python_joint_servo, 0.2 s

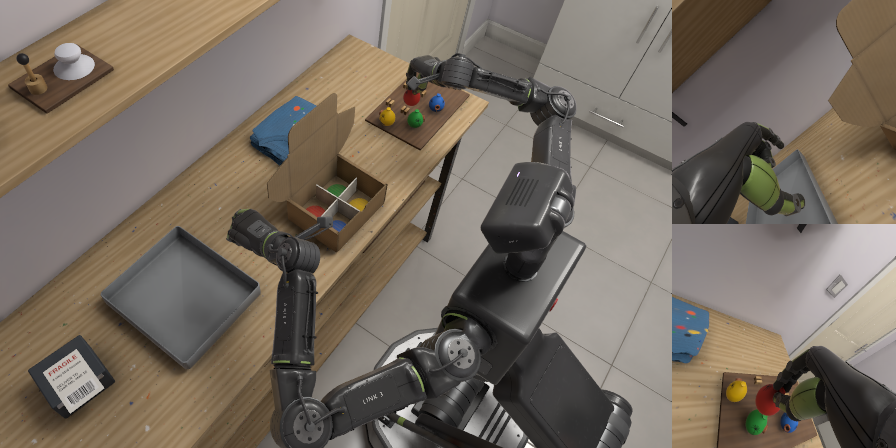R joints 107 68 -80 108 56 -92 64, 515 -400 980, 21 -13 -97, 83 -50 25, 3, tips 15 38 124, 23 53 125, 6 58 125, -10 42 56, -22 41 51. L joints 110 66 -84 117 63 -65 50, 528 254 999, 41 -4 -91, -90 11 -42, 49, tips 15 -3 124, 15 -90 125, 6 -43 74, -10 -40 66, -22 -39 60. Torso joints 230. Base. Camera -9 693 2015, 33 -47 -82, -80 -61 3
right.servo_j([1.863, 1.192, -1.403, 1.892, 0.971, -1.606, 1.112])
right.gripper.move(0.003)
right.move_thumb(0.015, 0.038, 0.124)
right.move_index(0.023, 0.053, 0.125)
right.move_middle(0.006, 0.058, 0.125)
right.move_ring(-0.010, 0.042, 0.056)
right.move_little(-0.022, 0.041, 0.051)
left.servo_j([1.915, 1.160, -1.463, 2.043, 1.102, -1.132, 0.879])
left.gripper.move(0.049)
left.move_thumb(0.015, -0.003, 0.124)
left.move_index(0.015, -0.090, 0.125)
left.move_middle(0.006, -0.043, 0.074)
left.move_ring(-0.010, -0.040, 0.066)
left.move_little(-0.022, -0.039, 0.060)
torso.move(0.230)
base.move(0.000, 0.000, 0.000)

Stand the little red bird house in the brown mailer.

right.servo_j([1.860, 1.085, -1.384, 1.959, 0.968, -1.728, 1.247])
right.gripper.move(0.000)
right.move_thumb(0.015, 0.050, 0.120)
right.move_index(0.022, 0.048, 0.123)
right.move_middle(0.006, 0.051, 0.122)
right.move_ring(-0.011, 0.042, 0.056)
right.move_little(-0.021, 0.041, 0.051)
left.servo_j([1.914, 1.161, -1.463, 2.044, 1.102, -1.131, 0.880])
left.move_index(0.015, -0.090, 0.126)
left.move_middle(0.006, -0.044, 0.074)
left.move_little(-0.021, -0.039, 0.059)
